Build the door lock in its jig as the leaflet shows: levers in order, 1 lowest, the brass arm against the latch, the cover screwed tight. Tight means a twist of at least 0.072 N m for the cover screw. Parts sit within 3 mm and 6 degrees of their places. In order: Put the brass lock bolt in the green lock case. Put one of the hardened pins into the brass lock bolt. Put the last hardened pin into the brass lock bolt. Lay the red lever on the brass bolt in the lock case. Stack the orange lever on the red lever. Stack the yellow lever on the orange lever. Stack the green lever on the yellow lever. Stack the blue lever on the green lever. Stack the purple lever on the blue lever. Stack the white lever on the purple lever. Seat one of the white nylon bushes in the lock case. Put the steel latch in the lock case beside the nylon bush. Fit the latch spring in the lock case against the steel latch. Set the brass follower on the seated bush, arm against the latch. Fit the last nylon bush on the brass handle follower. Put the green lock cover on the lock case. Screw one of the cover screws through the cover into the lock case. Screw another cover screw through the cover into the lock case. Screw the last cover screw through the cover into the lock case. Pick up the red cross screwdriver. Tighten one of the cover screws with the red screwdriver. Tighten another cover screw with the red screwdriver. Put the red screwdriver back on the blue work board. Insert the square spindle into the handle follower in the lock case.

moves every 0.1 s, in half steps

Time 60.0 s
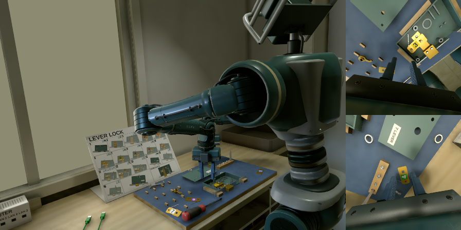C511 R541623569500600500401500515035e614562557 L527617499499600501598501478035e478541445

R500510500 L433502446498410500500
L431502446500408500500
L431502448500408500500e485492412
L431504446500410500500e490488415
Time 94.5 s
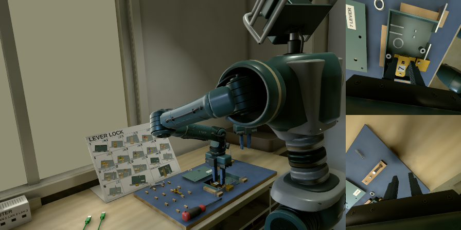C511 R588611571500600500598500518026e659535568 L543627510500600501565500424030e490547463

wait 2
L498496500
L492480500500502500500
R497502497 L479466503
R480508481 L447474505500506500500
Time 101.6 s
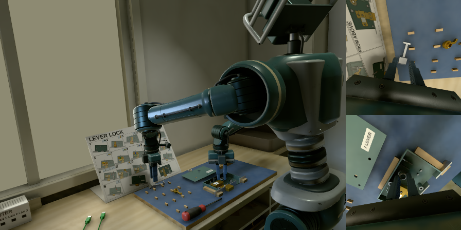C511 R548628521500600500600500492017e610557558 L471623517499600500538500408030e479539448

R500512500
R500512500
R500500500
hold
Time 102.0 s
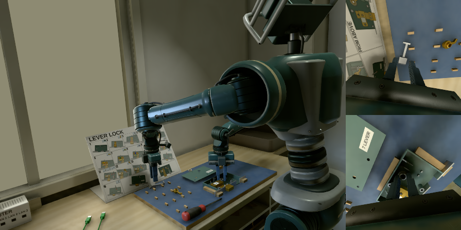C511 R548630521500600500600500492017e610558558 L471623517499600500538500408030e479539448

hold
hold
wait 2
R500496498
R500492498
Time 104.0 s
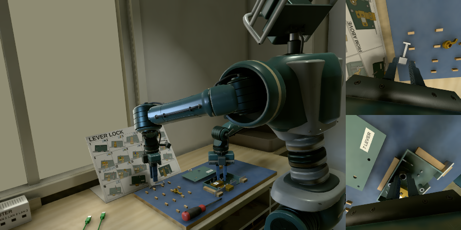C511 R548629521500600501600500492017e610558558 L471623517499600500538500408030e479539448

hold
R500502500
hold
hold
L500516500
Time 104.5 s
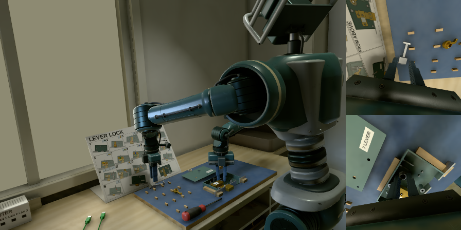C511 R547630521500600501600500492017e610558558 L471623517499600500538501408030e479539448

L500530500
L500532498500502500500
L500524500
L500514500
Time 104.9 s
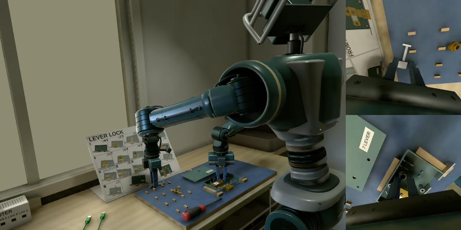C511 R547630521500600501600500492017e610558558 L471629517499600500537500407030e480542449

hold
hold
R500502500500500498510 L500500500500500500484
R500502500500500498504
R500502500500500500500
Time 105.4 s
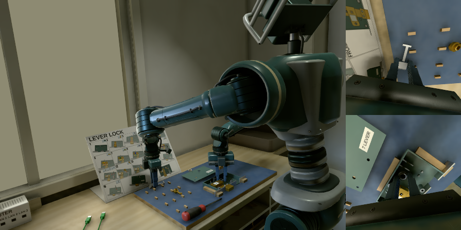C511 R547630521501600501600499492021e609558558 L471629517499600500537501407022e481542449

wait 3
L500500500500500500490
hold
L500500502
hold
hold
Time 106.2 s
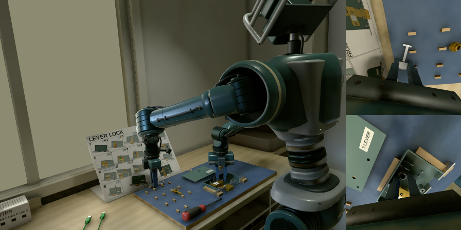C511 R547630521501600501600500492021e609558558 L471629517499600500537501407022e481542450

hold
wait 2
R500478502
R501456504500504500500
R501456521500522500500
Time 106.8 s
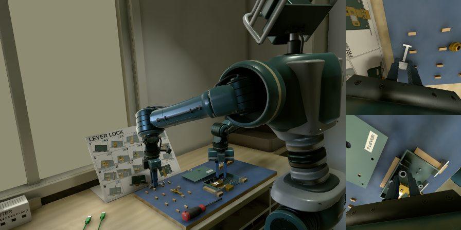C511 R548624522500600501599500489021e610556559 L471629517499600500537501407022e481542450

R503472538500544500497 L500496502
R504486557500566500500 L500476500
R505496569500580500500 L506454501500496500500
R508500576500586500500 L527452501500484500500
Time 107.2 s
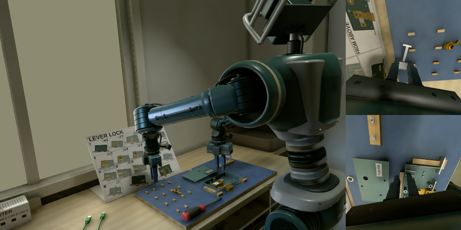C511 R549622534501600500582500442018e615555562 L472623517499600501540501408022e479540448

R507502578500588500500 L552462499500468498500
R506502576500588500500 L579480497499452498500
R506502576500588500500 L598492498498442500500
R508500576500586500500 L606500496500436500500
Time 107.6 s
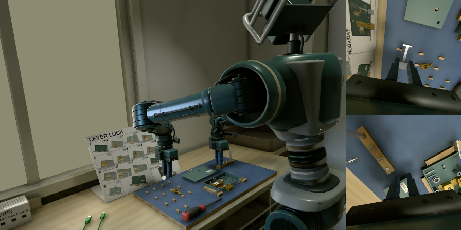C511 R550622550501600499530499405018e622556563 L489619517499600500569501428022e478537448

R508500576502588500500 L608502496500434500500
R506500576502588500500 L608502496500434498500
R506502576500586500500 L608502498500434498500
R505502578500586500500 L608500498500434498500
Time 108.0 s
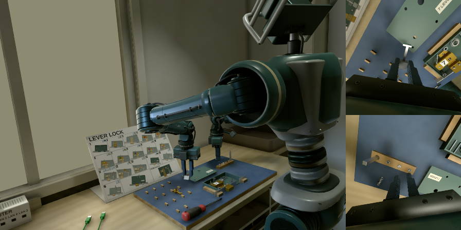C511 R551622567501600499467499406018e625556563 L512620516500600501595501468022e481540451

R505502578502588500500 L608500496498434500500
R506500574502586500500 L606500496498434500500e529518542
R508502568502580500500 L606502496500436500500
R505508553500560500500 L606500496500434500500
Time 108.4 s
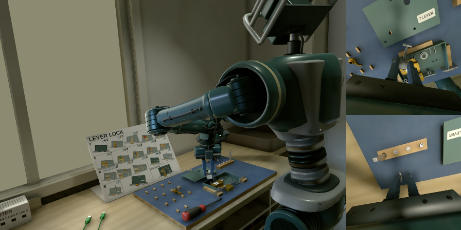C511 R553622582500600499419499441018e625557563 L535620516499600500599501515022e487544460

R502512533500538500500 L608500498500434498500
R500510515 L606500498500436498500
R499504504502504499500 L602502497498438500500
L579508497498450500500
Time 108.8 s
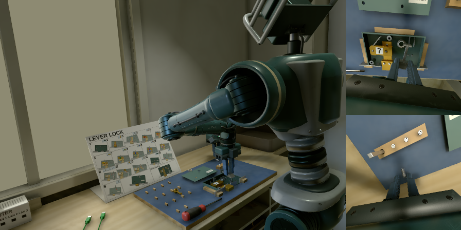C511 R553624585500600499413500451018e623557563 L557620515500600500582500557022e497552469

L552514499500466500500
L525510500
L508504500500494500500
hold
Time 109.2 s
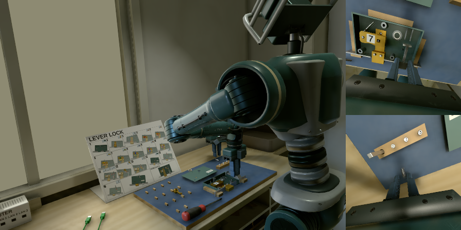C511 R553624585500600500413500451018e623557563 L562622515500600500575500566022e502555471

hold
hold
L498504500
L498508500502500500500
L500510498
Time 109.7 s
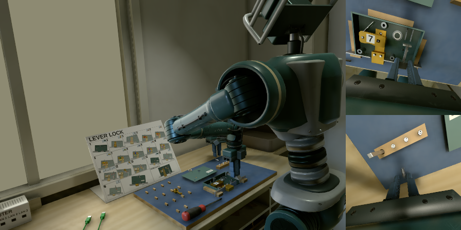C511 R553624585500600500413500451018e623557563 L561623515500600500575500566022e502556471

L500506500
L500504500
L500504500
L500506500
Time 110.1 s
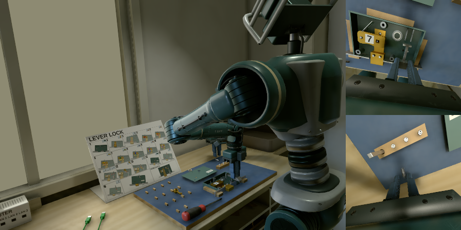C511 R553624585500600500413500451018e623557563 L561624515500600501575500566022e502557471

L500508500
L500510500
L500510500
L500510500
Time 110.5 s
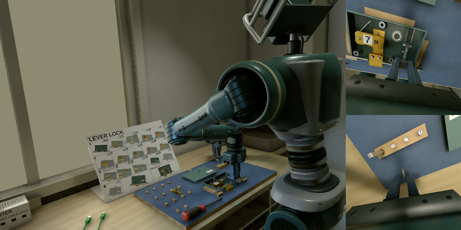C511 R553624585500600500413500451018e623557563 L561626515500600501575500566022e503557470

L500510500
L500510500
L500508500
L500506500
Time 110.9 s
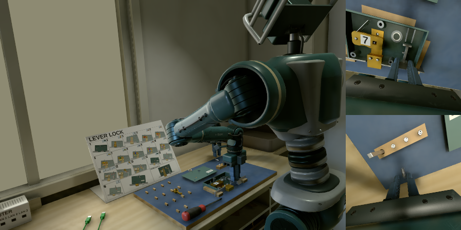C511 R553624585500600500413500451018e623557563 L561628515500600501575500566022e503558470

hold
hold
R500516500500502500500
R500532498500504502500
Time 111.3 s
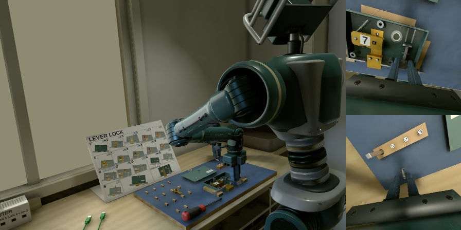C511 R553626585500600500413500452018e623557562 L561629515500600501575500566022e503558470

R500534498
R500524500
R500514500
hold
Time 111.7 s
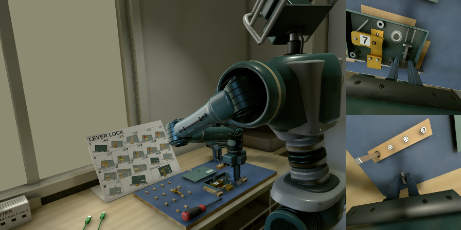C511 R553630585500600499412499452018e622560561 L561629515500600501575500566022e503558470

R500500500
R500498500500500500482 L500502500500498500510
L500502500500498500504
hold
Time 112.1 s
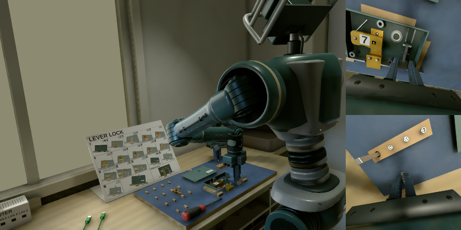C511 R553630585500600499412499452009e622560561 L562629515500600500574500567026e503559470

hold
hold
hold
L500478500
L498454500
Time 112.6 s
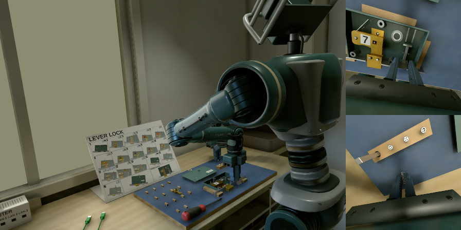C511 R553630585500600499412499452008e622560561 L562627515500600500574500567026e503558470

L490442498500502500500
R500498500 L478446490500502500497
R500478500 L449466481500504500500
R499456496 L421488470498508500500
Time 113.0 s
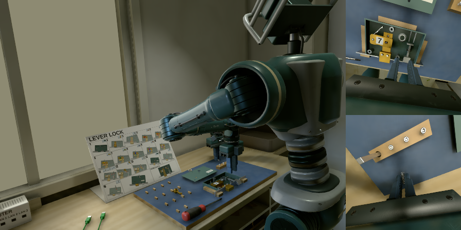C511 R553629585500600499412499452008e623559562 L556617513500600501576500565023e496553468

R499452473500498500500 L406500464498510500500
R500462444498494500500 L404502462500510500500e439472429
R498480417498490500500 L404502462500510500500
R498496402500490498500 L404502464500508500500
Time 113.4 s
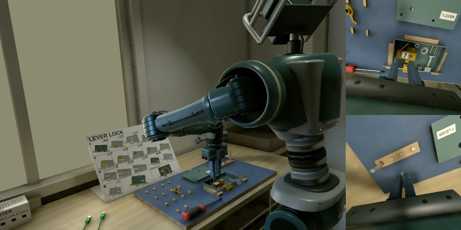C511 R553621574499600499414499449008e626558563 L536617505500600501580500560023e484547453

R498502392500490498500 L404502464500508500500
R498502392500488500500 L406502464500510502500
R498502394498488500500 L406502462500510502500
R498502392498490500500 L404502464500508500500
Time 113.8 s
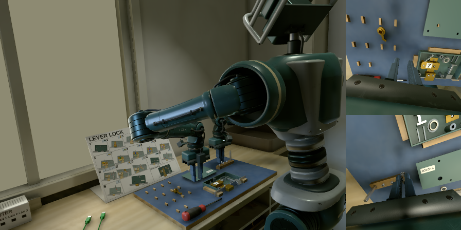C511 R552621551500600500419500442008e626562560 L516617497499600501584500554023e476543436

R498502394500490500500 L404502464500508500500
R499502399500490500500 L406502464500508500500
R500510419498490500500 L404502464500510500500e490474440
R499516448 L409502467500510500500
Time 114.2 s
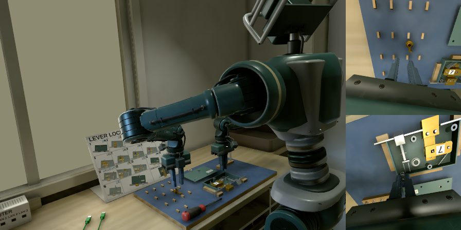C511 R552622531501600500423501436008e622566557 L496618489500600501587499549023e473538421

R501514473 L423502470
R500504492 L444500478500504502500
L472500489
L490500498500502500500
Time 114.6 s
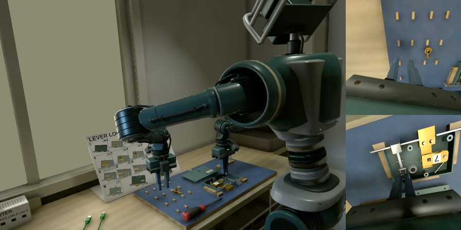C511 R552624528501600499424500435008e621567555 L483618484500600501589500545023e473536415

hold
hold
hold
R500506500502498500500
R498510501
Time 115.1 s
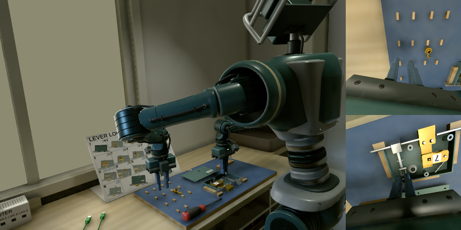C511 R552624528501600500424500435008e621567555 L483618484500600501589500545023e473536415

R498512500
R500512500
R500512500
R500500500
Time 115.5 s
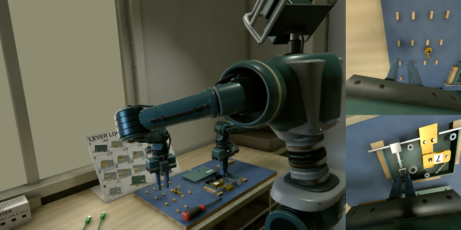C511 R552626528500600501424501435008e621568555 L483618484500600501589500545023e473536415

hold
hold
hold
hold
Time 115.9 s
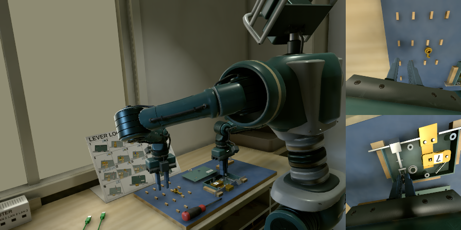C511 R552626528501600500424501435008e621568555 L483618484500600501589500545023e473536415

hold
R500496500
R500492500
hold
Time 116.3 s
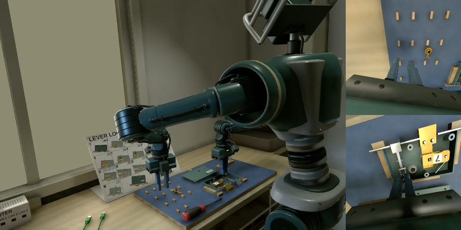C511 R552625528501600500424501435008e621568555 L483618484500600501589500545023e473536415

R500498500
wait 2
R502502500
R502506499498504500500
R502510499
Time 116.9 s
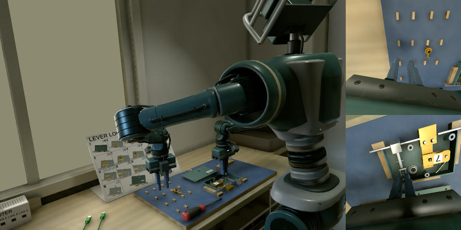C511 R552625528501600500423500436008e621568555 L483618484500600501589500545023e473536415

R500510498
R500510498
R500512498
R500512500
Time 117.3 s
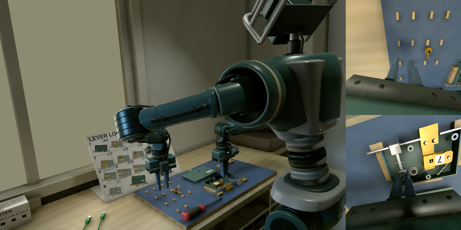C511 R552628528501600499423500436008e621569555 L483618484500600501589500545023e473536415

R500510500
R500510500
R500510500
R500508500
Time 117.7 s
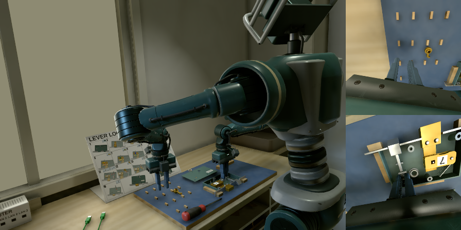C511 R552630528501600500423500436008e621569554 L483618484500600501589500545023e473536415

hold
R500500500
hold
hold
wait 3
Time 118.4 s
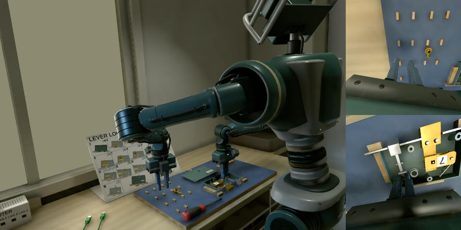C511 R552630527501600499423500436008e621569554 L483618484500600501589500545023e473536415

R500500502500500500510 L505502505501518502500
R500500502500500500505 L510504511503538505500
L515504516504558507500
R500496500 L518504519506572510500
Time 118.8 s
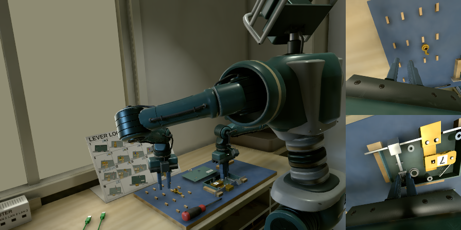C511 R552630528501600499423500436013e621569554 L485618486497600503598502521023e473536416

R498478501 L521506522505580512500
R493458504500504500500 L523508522505584514500
R477462517500526500500 L521508522502584515500e499494522
R460478529500550500513 L521506524502584515500e499494527
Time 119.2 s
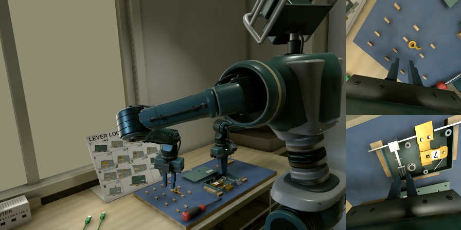C511 R550623529501600499418500442013e620568555 L490620491491599509592512462023e473536420

R444490544500568500500 L521506524500584516500e499494527
R432496551500580498500 L521506522498584518500e501496529
R427500554500584498500 L521506522497580520500e500492531
R427502554502586500500 L519506521497576520500
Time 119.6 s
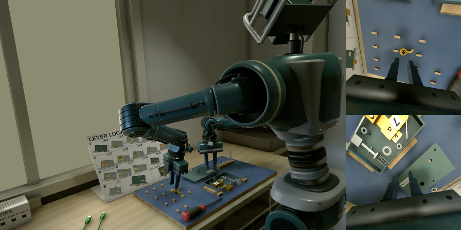C511 R538622538501600499401501486026e610568551 L494621495486598514557520421023e473535427

R428502556502586500500 L515504516498560516500
R426502556502584500500 L510502511497542512500
R429500554502582500500 L505502505499520506500
R434502549502578500500 L501502502500506502500
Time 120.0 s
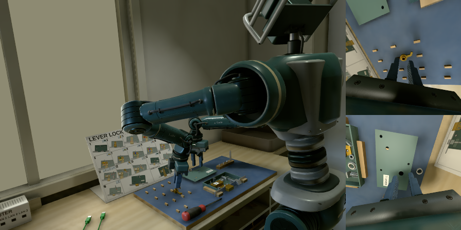C511 R521622551501600498415502553026e595564545 L496622499482596519519522404023e473534430

R451508537504558501500
R469514523504534501500 L500500498
R486512513502516500500
R495504505
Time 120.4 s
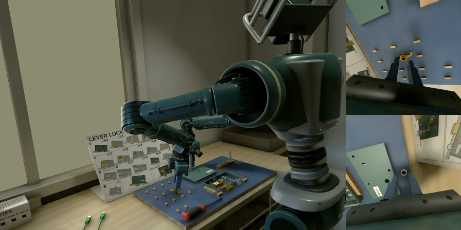C511 R514624556501600499435501576026e586560540 L496622499482596519519522404023e473534430

hold
hold
L497516503
L495530505498502500500
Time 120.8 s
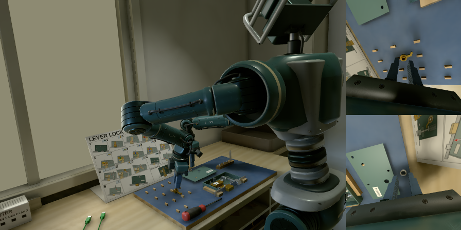C511 R514624556501600499435501576026e586560540 L496622499482596519519522404023e474535431

L495532505
L497522505
L497512503
L500504502
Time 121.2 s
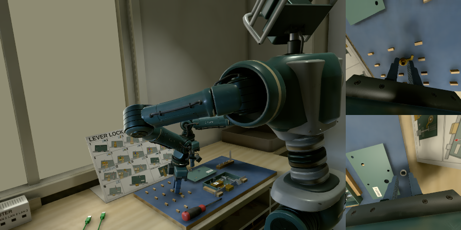C511 R514624556501600499435501576026e586560540 L495628500482597518519521404023e474537433

hold
L500500500500500500485
hold
hold
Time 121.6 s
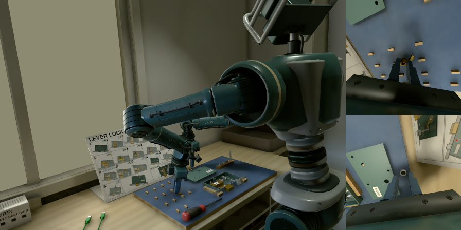C511 R514624556501600499435501576026e586560540 L495628500482597518519521404013e474537433

hold
hold
L500500500500500500495
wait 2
L500476500
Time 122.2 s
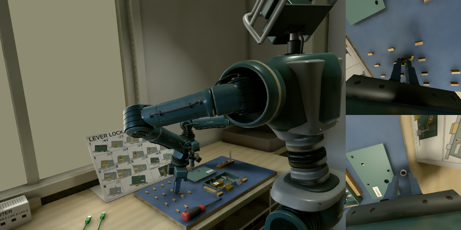C511 R514624556501600499435501576026e586560540 L495628500482597518519521404012e474537433

L505454503500498498500
L524452510499492496500
L548464520498486493500
L575480531496480491500e514506559
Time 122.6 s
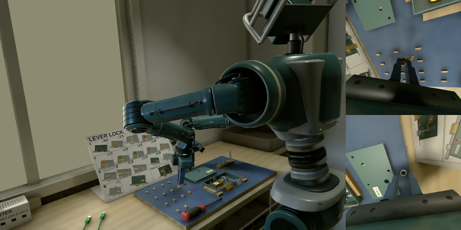C511 R514624556501600499435501576026e586560540 L502619503485597516526520406012e474534434

L590494537495474488500e524518576
L597502539493470488500e531524582
L597502541495472488500e538526580
L597502539495472488500e543526577
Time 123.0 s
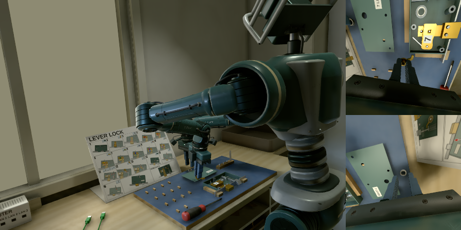C511 R514624556501600499435501576026e586560540 L523619511490599509547513412012e480539451

L599502539493472488500
L597502539491472487500
L594502538493474488500
L573508531494480490500
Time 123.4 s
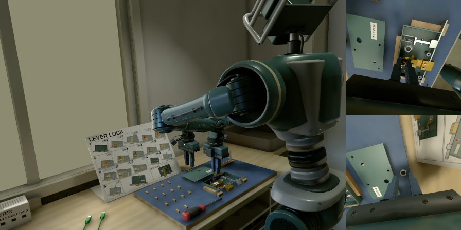C511 R514624556501600499435501576026e586560540 L543620519498600502564503423012e491545466

L548514520495488495500
L524510510499494498500
L508504502500498498500
hold
